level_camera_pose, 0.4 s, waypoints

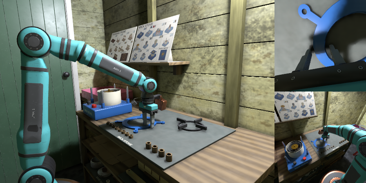R 50 365 945, 0 100 0, -59 0 81, 52. Camera 391, -1 18 98, 100 4 0
R512591486500600500441500581052

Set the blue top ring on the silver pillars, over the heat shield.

R513592486500600500441500581052
